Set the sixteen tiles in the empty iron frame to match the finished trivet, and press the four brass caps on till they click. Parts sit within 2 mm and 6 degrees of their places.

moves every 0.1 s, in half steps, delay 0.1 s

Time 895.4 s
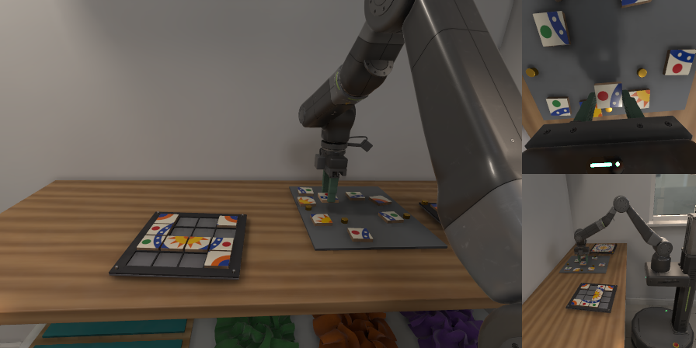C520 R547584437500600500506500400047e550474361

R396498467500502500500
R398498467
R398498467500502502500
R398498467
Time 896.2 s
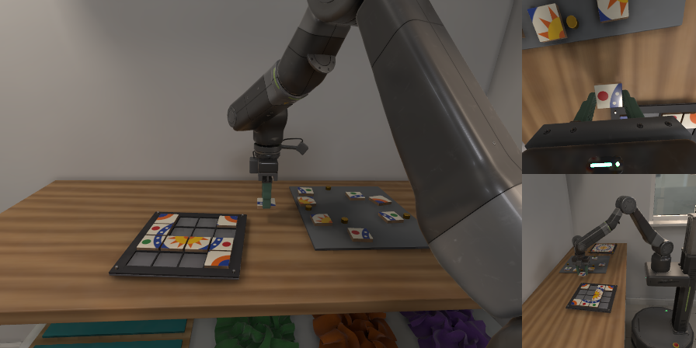C520 R503583424501600500502500400047e529473352

R400498467500502502500
R400500467
R402502466500502500500
R412510471500502500500
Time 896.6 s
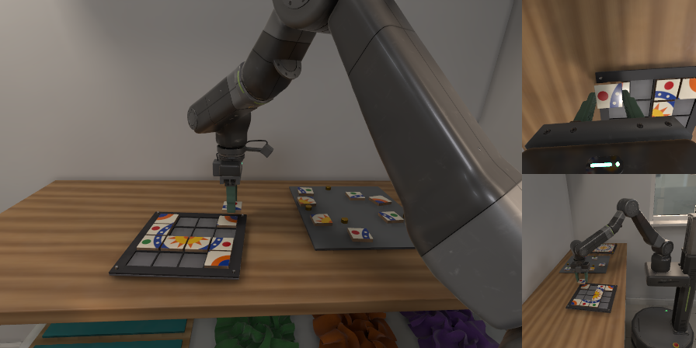C520 R481584417500600500500500400047e518476348

R429516478500502502500
R460520486498502502500
R485516494
R500510498500502500500
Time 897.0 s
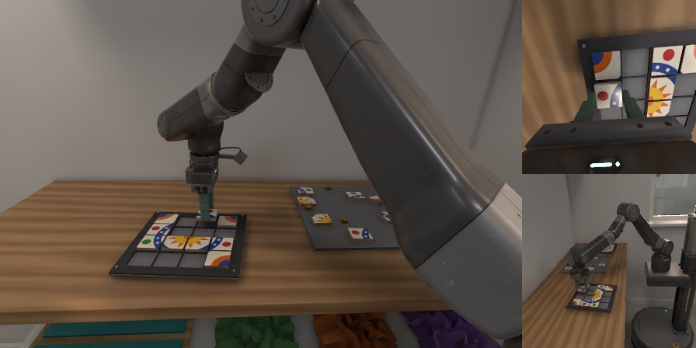C520 R468588414500600499499499400047e510480346

R502502498
hold
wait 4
R504496500
hold
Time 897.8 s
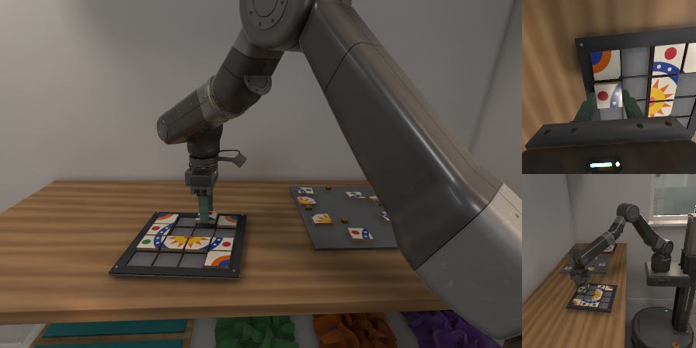C520 R468589414500600500498500400047e509481347

hold
hold
R502506498
R502512498
R502514498
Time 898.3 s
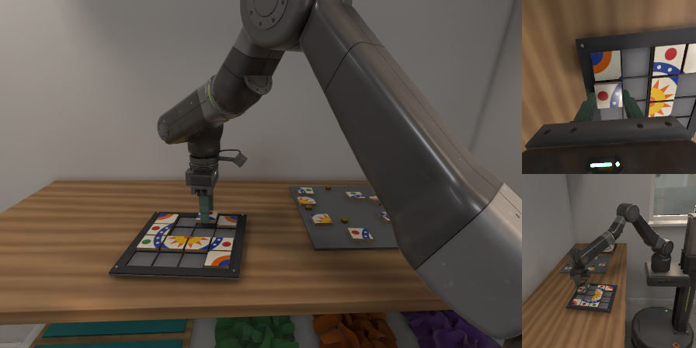C520 R468589414500600500498500400047e509481347

R502510498
R502506498
hold
hold
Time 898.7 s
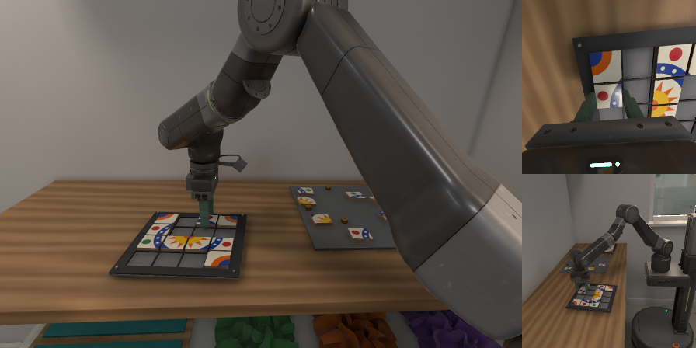C520 R468592414500600500498500400047e509483348

hold
R502498498500500500510
hold
hold
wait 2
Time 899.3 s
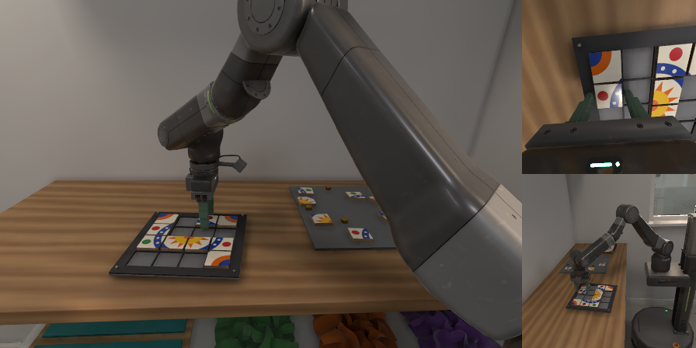C520 R468592414501600500498500400057e509483348

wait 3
R502482500
R508468501
R531462511
R559468524
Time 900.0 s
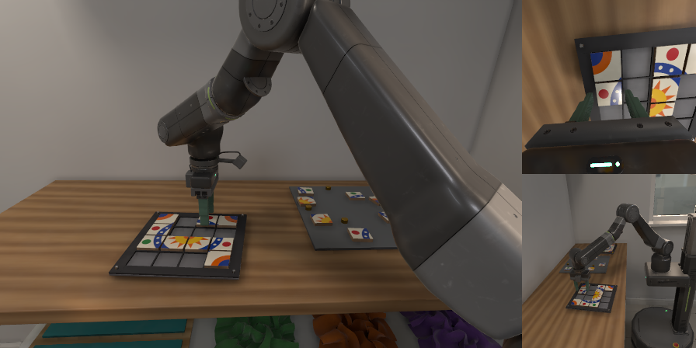C520 R468589414501600500498500400057e510481347

R582480533500498502500
R593490538
R599496542500498500500
R601498541
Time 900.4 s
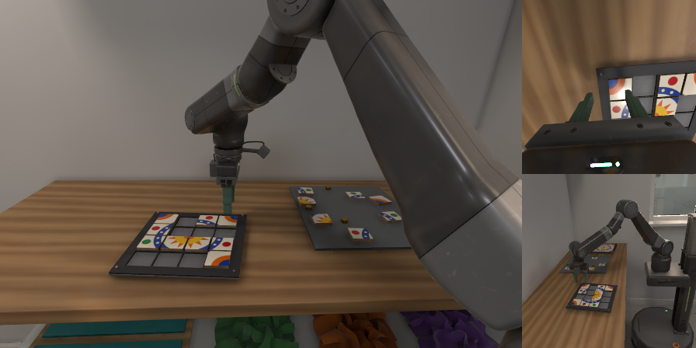C520 R484584421499600500499500400057e519477349

R601498541
R599496542502498500500
R599498542
R601498541
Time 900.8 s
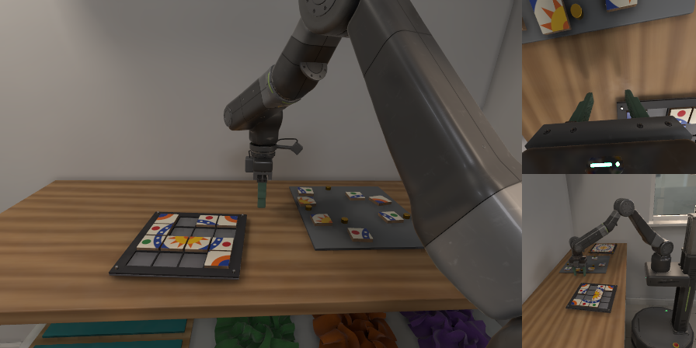C520 R505584430500600500500500400057e529476355

R601498541500498498500
R599498542
R599498542500498500500
R601498539
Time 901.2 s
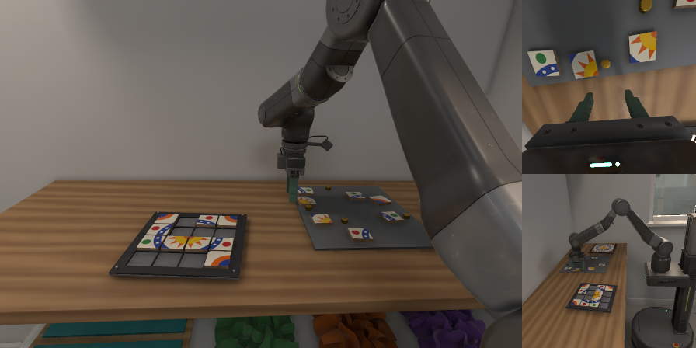C520 R526584439500600500502500400057e538477361

R599498542
R599500542
R599500542500498500500
R599500542
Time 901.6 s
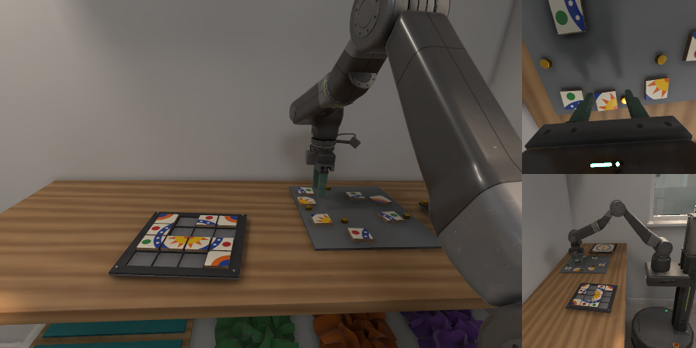C520 R547584448500600500502500400057e549481367

R599500542502498500500
R597502540
R584510535
R567520527500498498500
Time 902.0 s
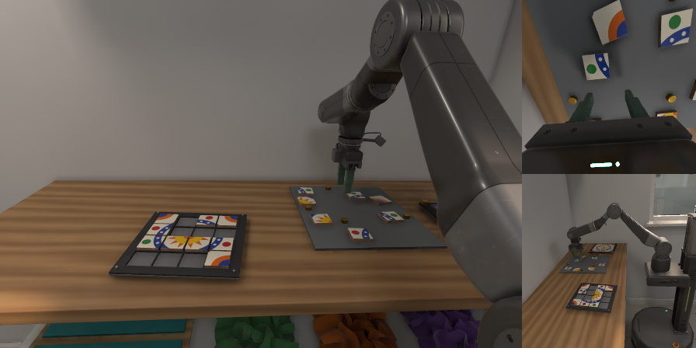C520 R569585457499600500504500400057e559486374

R540522516
R517518506
R502510500
hold
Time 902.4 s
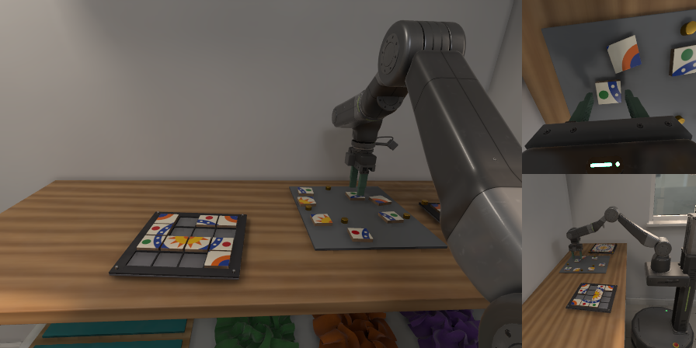C520 R578589461500600499505499400057e564492378

hold
hold
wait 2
R498498498
hold
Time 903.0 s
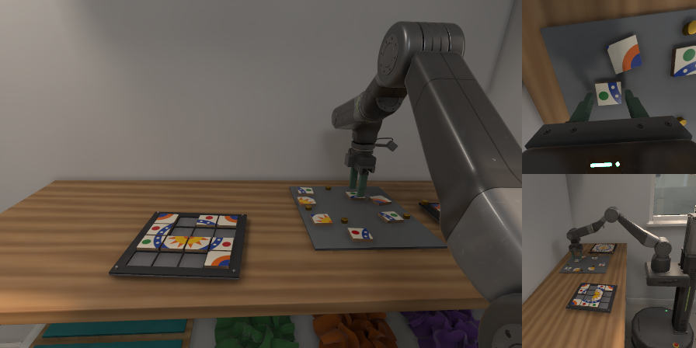C520 R578590461500600500505500400057e564492378

hold
hold
R500510498500498500500
R498520498500498500481
R498518498
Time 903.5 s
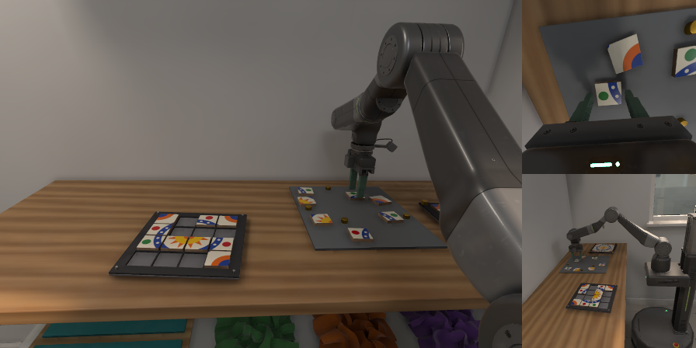C520 R578591461500600500505500400057e564493378

R500506498
hold
hold
hold
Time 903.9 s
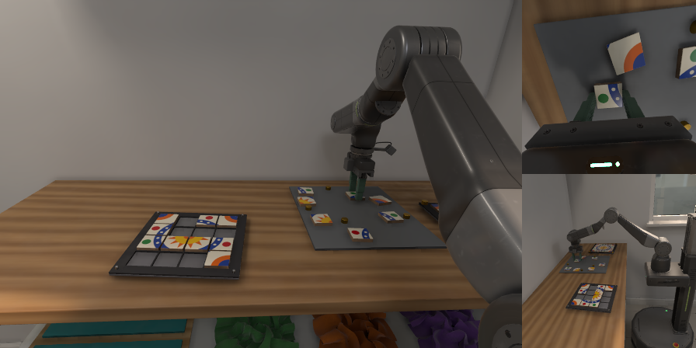C520 R578593461500600500506500400047e564494379

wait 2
R500482498
R496464496
R472456487
R445460478
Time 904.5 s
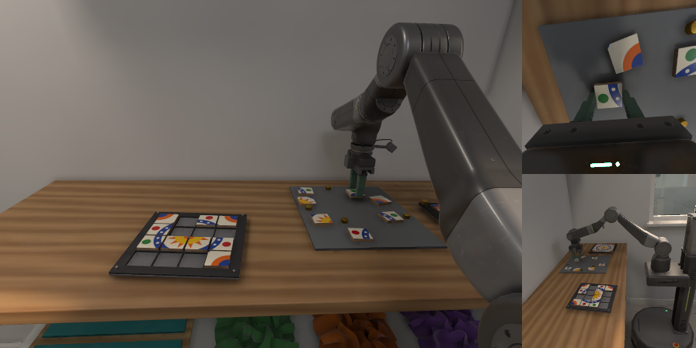C520 R578589461500600500506500400047e564492378

R420472468
R407484462500502500500
R401494458
R399498459
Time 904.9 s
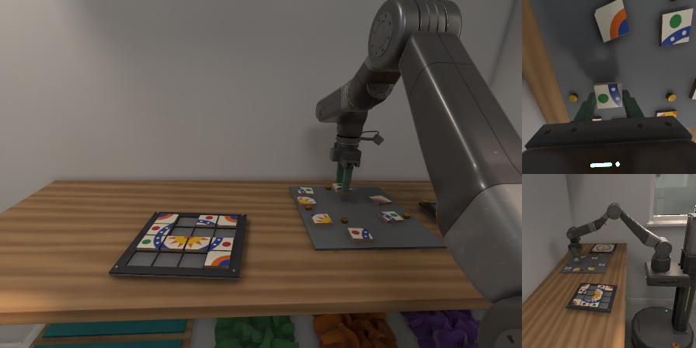C520 R562584455500600500505500400047e556485372

R399498459500502502500
R399498459
R399496459
R399498459
